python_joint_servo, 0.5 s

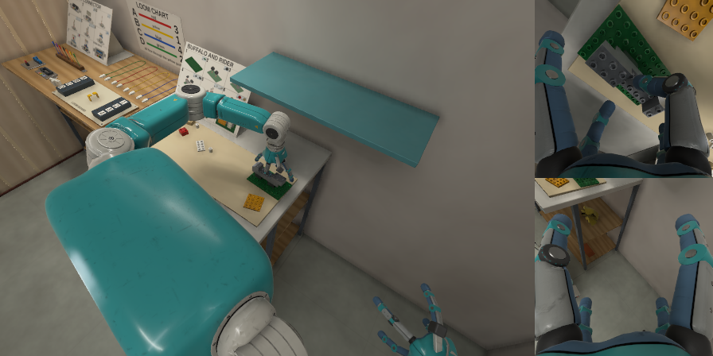R joints -11 43 53 126 107 -94 85, 302 -428 229, 57 65 -50, 50 -76 -42, 126, tips 0 -73 123, 72 0 123, 0 72 123, -72 0 123. L joints 78 38 -69 94 -101 89 -101, 485 117 102, 8 2 -100, -98 -15 -8, 33, tips 0 22 122, 79 0 120, 0 -24 122, -78 0 121. Torso joints 403. Base. Camera -31 -290 827, 49 41 -76, 70 -71 7
right.servo_j([-0.187, 0.746, 0.928, 2.204, 1.869, -1.632, 1.484])
right.gripper.move(0.126)
right.move_thumb(0.000, -0.073, 0.123)
right.move_index(0.072, 0.000, 0.123)
right.move_middle(0.000, 0.072, 0.123)
right.move_ring(-0.072, 0.000, 0.123)
left.servo_j([1.361, 0.665, -1.206, 1.644, -1.767, 1.561, -1.755])
left.gripper.move(0.033)
left.move_thumb(0.000, 0.022, 0.122)
left.move_index(0.079, 0.000, 0.120)
left.move_middle(0.000, -0.024, 0.122)
left.move_ring(-0.078, 0.000, 0.121)
torso.move(0.403)
base.move(0.000, 0.000, 0.000)

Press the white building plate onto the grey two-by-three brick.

left.servo_j([1.117, 1.140, -1.143, 2.183, -2.122, 1.347, -1.361])
left.gripper.move(0.039)
left.move_thumb(0.000, 0.027, 0.123)
left.move_index(0.093, 0.000, 0.111)
left.move_middle(0.000, -0.026, 0.123)
left.move_ring(-0.096, 0.000, 0.109)
